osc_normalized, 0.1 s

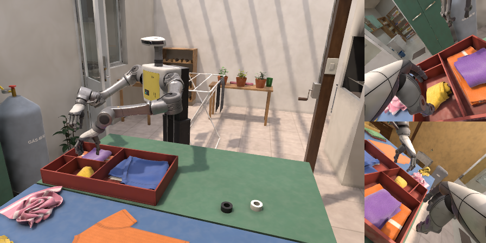R 683 27 1005, 13 12 -98, 74 64 18, 48, tips 12 14 136, 23 90 137, 6 65 126, -12 69 126. L 724 321 968, 1 0 -100, -76 65 0, 69, tips 12 -9 134, 25 -94 136, 7 -94 135, -12 -94 131. Base. Camera 1132 1572 1595, -60 -72 -34, -77 64 2

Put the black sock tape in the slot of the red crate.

[0.000, 0.000, 0.000, 0.000, 0.000, 0.000, -0.32, -0.004, -0.027, -0.007, -0.012, 0.020, -0.009, 0.003, -0.009, -0.055, 0.004, -0.013, -0.098, 0.000, 0.000, 0.000, 0.000, 0.000, 0.000, -0.34, 0.000, 0.000, 0.000, 0.000, 0.000, 0.000, 0.000, 0.000, 0.000, 0.000, 0.000, 0.000, 0.000, 0.000, 0.000]
